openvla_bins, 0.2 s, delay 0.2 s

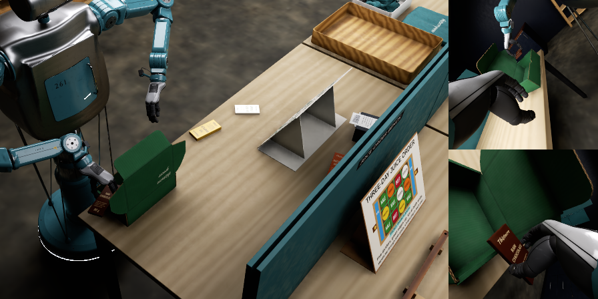R -408 163 1737, -3 84 54, 93 22 -29, 50, tips 15 13 124, 21 79 126, 4 79 125. L -276 -132 2036, 9 84 53, 18 -54 82, 32, tips 15 -23 124, 21 -70 125, 4 -70 125. Base. Camera 2300, 4 -70 -71

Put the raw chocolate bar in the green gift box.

148 111 153 130 137 146 94 128 128 128 128 128 128 128 128 128 128 128 128 128 128 128 85 128 128 128 128 128 128 128 128 128 128 128 128
